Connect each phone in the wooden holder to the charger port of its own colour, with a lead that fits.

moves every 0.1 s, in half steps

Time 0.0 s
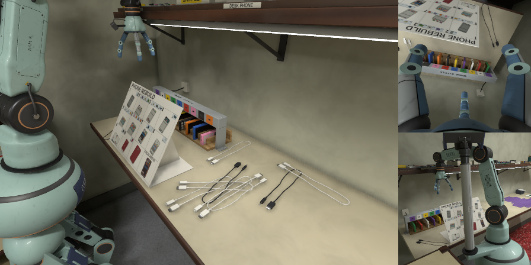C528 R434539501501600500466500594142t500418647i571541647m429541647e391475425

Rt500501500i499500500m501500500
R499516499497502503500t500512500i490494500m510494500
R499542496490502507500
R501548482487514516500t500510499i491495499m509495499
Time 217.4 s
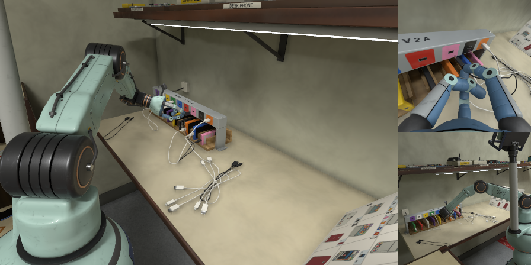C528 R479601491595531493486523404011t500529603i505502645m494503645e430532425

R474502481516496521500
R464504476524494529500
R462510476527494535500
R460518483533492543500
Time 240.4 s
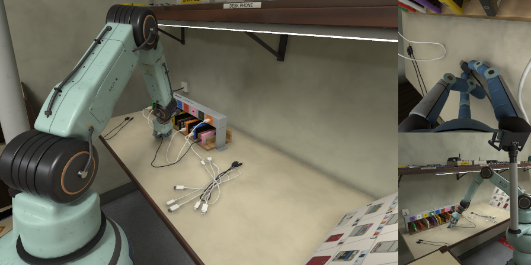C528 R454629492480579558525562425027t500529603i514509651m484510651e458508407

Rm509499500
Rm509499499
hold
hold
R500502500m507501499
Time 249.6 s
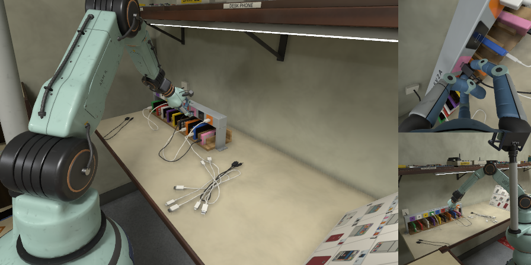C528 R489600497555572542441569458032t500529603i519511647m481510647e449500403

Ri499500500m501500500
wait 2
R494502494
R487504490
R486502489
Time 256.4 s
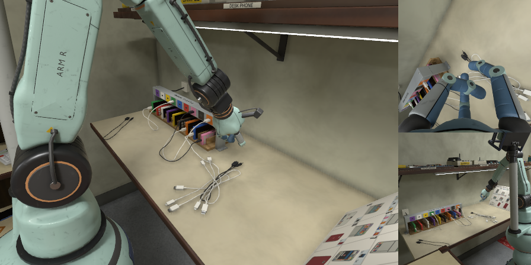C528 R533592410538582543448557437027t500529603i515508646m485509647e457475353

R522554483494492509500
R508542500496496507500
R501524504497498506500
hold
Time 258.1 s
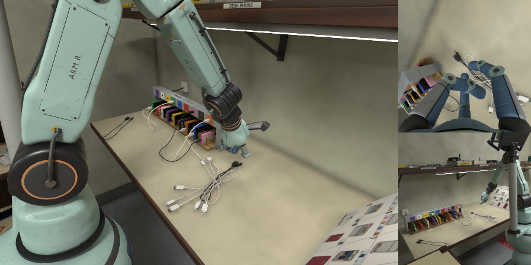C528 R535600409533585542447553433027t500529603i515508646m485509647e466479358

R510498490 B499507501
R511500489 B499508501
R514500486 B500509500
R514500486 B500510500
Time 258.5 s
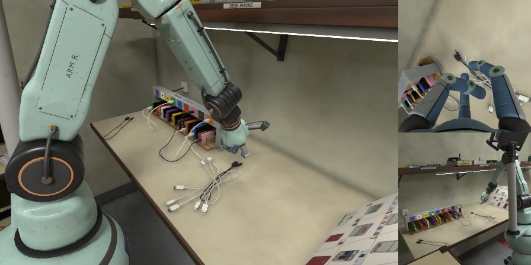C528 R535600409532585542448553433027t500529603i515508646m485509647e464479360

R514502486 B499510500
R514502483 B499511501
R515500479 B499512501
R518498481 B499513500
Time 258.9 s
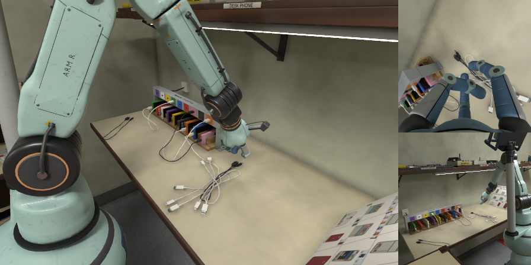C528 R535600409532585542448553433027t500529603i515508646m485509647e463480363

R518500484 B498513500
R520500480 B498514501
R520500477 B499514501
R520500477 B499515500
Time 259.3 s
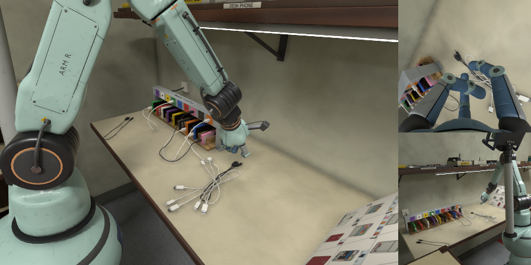C528 R535600409532585542448553433027t500529603i515508646m485509647e461481366

R521500479 B499515500
R521500476 B499516501
R522500474500502500500 B498516501
R524500476 B498517500
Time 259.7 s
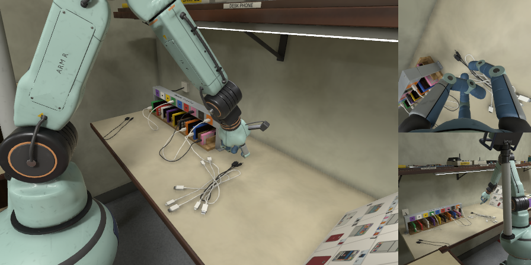C528 R535600409532585542448553433027t500529603i515508646m485509647e458482370

R522498477 B498517500
R522500474 B499517501
R522500474 B499516501
R527500473 B499517501
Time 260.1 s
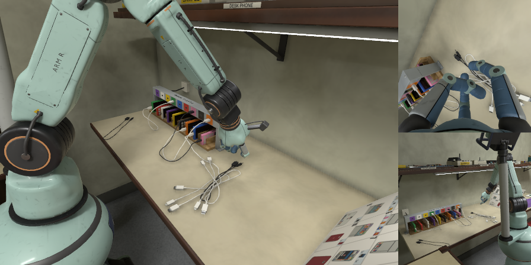C528 R535600409532585542447553433027t500529603i515508646m485509647e456483373

R525500474 B498517500
R522500474 B498517500
R522500474 B498517501
R524500473 B498518501
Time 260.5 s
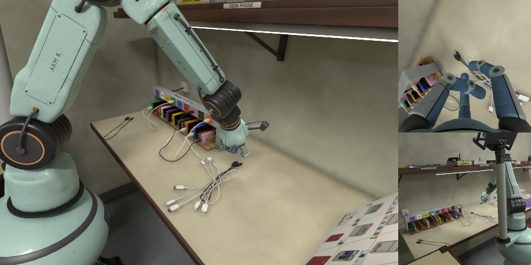C528 R534600409532585542447553433027t500529603i515508646m485509647e454484377

R525500474 B499518501
R522500474 B499517500
R524500476 B498517500
R524500473 B498517501
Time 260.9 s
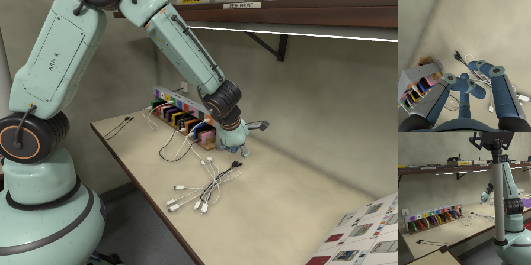C528 R534600410532585542447553433027t500529603i515508646m485509647e452486380

R521500476 B499516501
R522500477 B499516501
R524500476 B498516500
R520500477 B498515500
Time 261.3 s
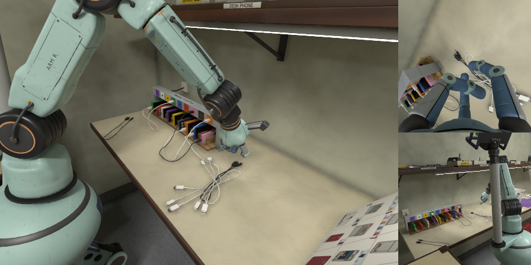C528 R534600410532585542448553433027t500529603i515508646m485509647e450488383

R520500477499502499500 B499515501
R521500479 B499515501
R520500480 B499514501
R517500480 B499513500
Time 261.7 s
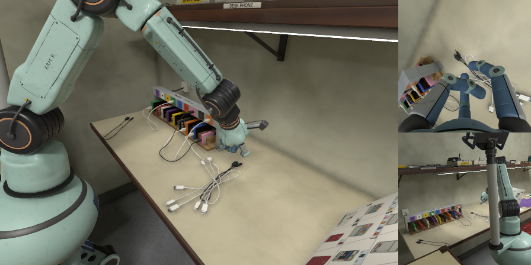C528 R534600410533585541447553433027t500529603i515508646m485509647e448489386

R518500479 B499512500
R518500481 B499512500
R515500484 B499511501
R514500486 B499511501
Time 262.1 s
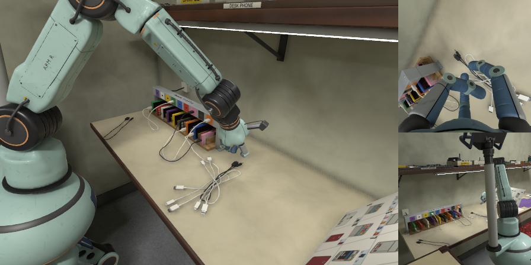C528 R534600410533585541448553433027t500529603i515508646m485509647e447491388

R513500484 B499510500
R513500484 B499509500
R513500487 B499508500
R511500489 B499508500
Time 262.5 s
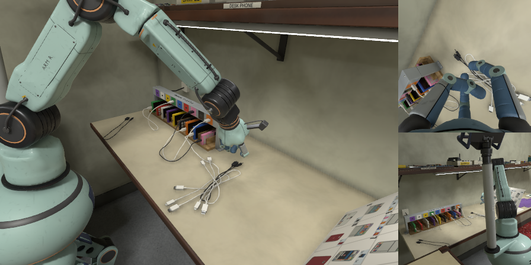C528 R534600410533585541448553433027t500529603i515508646m485509647e446492390

R510500490 B499507500
R508500491 B500506501
R507500493 B500505501
R506502494 B500504500
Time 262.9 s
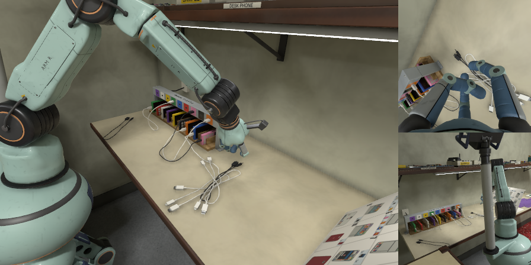C528 R534600410533585541448553433027t500529603i515508646m485509647e445493391

R504500496 B499503500
R503500497 B499502500
R503500497 B500502500
R501500499
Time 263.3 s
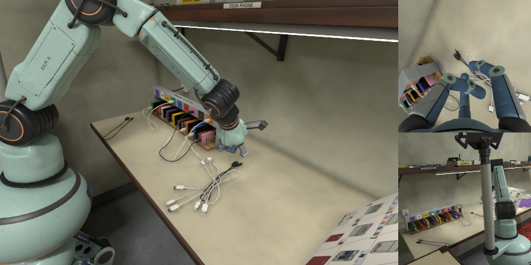C528 R534600410533585541448553433027t500529603i515508646m485509647e445494391

hold
hold
hold
hold
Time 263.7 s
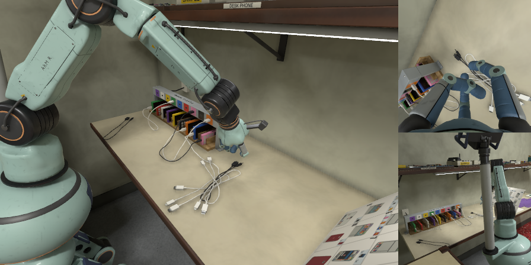C528 R534600410533585541448553433027t500529603i515508646m485509647e445494391

hold
R499474501499494496500
R496448504498486490500
R483446514496468487500
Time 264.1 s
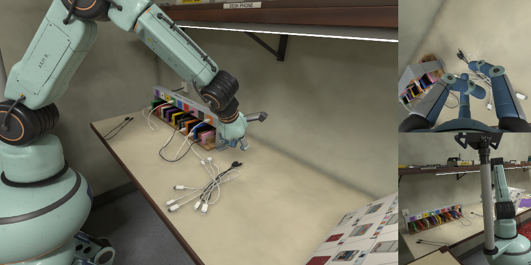C528 R533593411533584543455554429027t500529603i515508646m485509647e442491392

R471462527494450489500
R461492537497440494500
R457524542499438499500
R454552547503438503500
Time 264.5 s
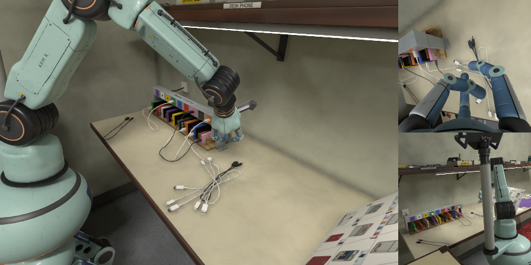C528 R525592418519584551488553416027t500529603i515508646m485509647e442491392

R454568547504438507500
R457582542506442508500
R462588536509448508500
R472582526509458508500
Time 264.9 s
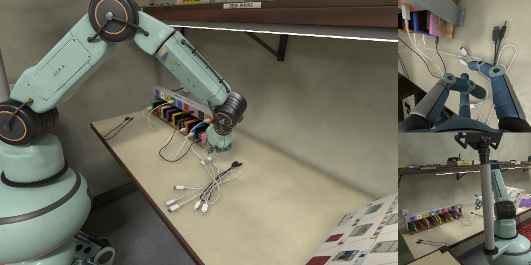C528 R514611428488582557523558422027t500529603i515508646m485509647e454503395

R482570516507470507500
R487554510506482506500
R490542507503492506500
R494524503
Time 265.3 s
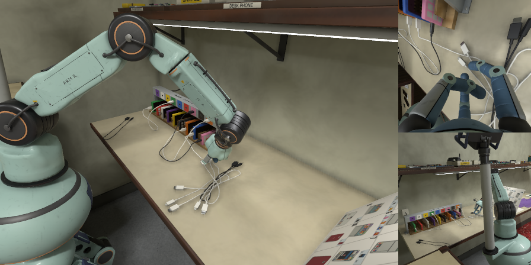C528 R511622430477579557530561427027t500529603i515508646m485509647e461513396

hold
R500502500500500500500
hold
R500500500
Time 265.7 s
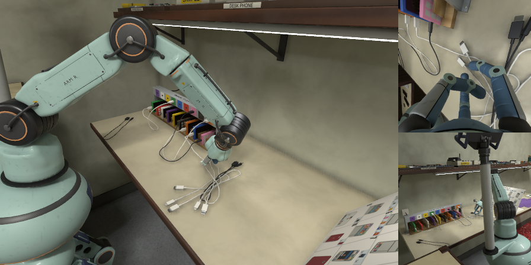C528 R511623430477579557530561427027t500529603i515508646m485509647e462514396

hold
R497502500
R489512506500502500500
R479522513501504501500
R475528514
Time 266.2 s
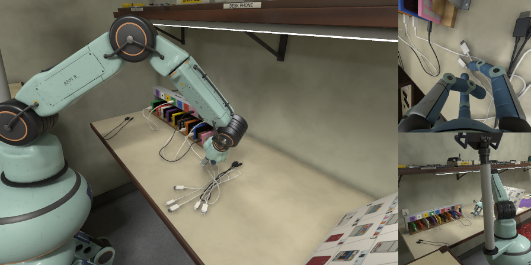C528 R509625432478579558529562427027t500529603i515508646m485509647e462514396

R476530513500504500500
R486526509
R494520503
R500516500
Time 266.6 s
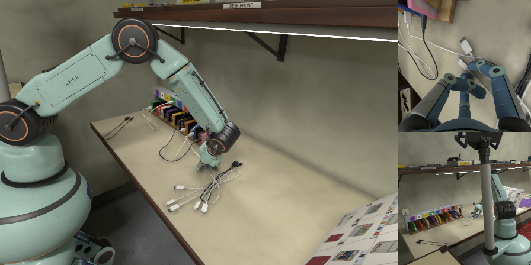C528 R506631434479579558527562426027t500529603i515508646m485509647e463515397

R500512500m501500500
R499510501i499502501m501502501
R499510501i499505502m501506502
Ri500509503m500509503
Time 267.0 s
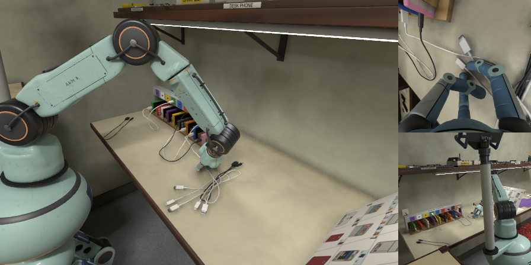C528 R506632433479579558527562426023t500529603i514505645m486505645e463516397

Ri501512504m499513504
Ri501515504m498516504
Ri502518504m497519504
hold
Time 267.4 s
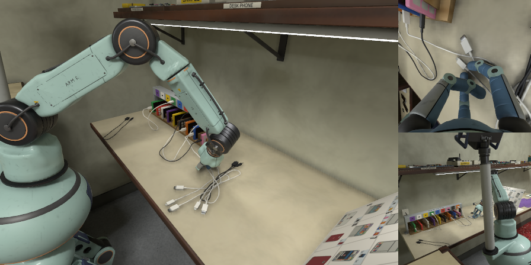C528 R506631433479578558527562427024t500529603i514507647m486507647e463516397

hold
hold
hold
Ri483490490m517490490
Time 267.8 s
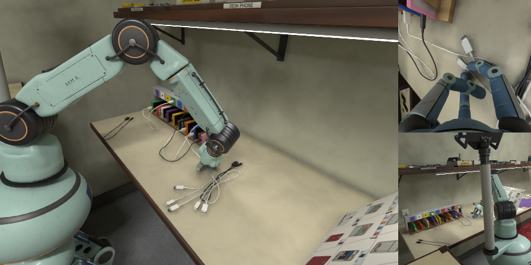C528 R506631434479578558527562427024t500529603i514508647m486508647e463515397

Ri481489489m519489489
Ri486491491m515491491
Ri489495493m511495493
Ri489497493m511497493
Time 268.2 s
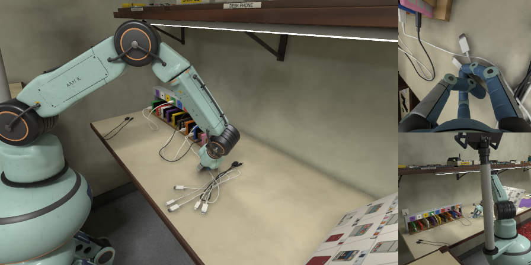C528 R506633433479579558527562426010t500529603i506499642m495499642e463517397

hold
hold
hold
hold
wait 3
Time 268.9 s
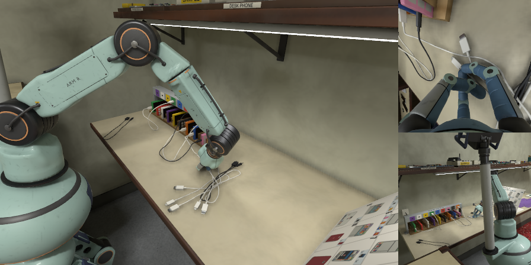C528 R506633433479579558527562426011t500529603i506498642m495498642e463516397

hold
hold
hold
hold
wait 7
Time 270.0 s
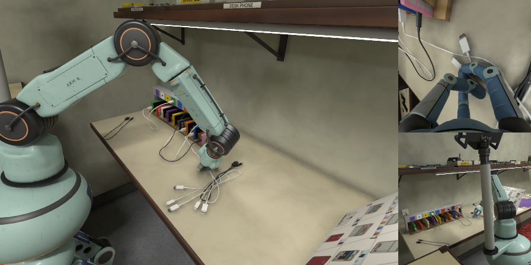C528 R506633433479579558527562426011t500529603i506498642m495498642e463516397

hold
hold
hold
hold
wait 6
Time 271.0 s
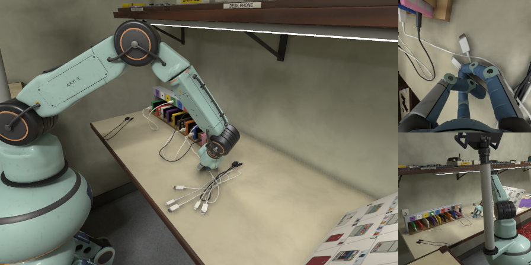C528 R506633433479579558527562426011t500529603i506498642m495498642e463516397

hold
hold
hold
hold
R490476496499504499500
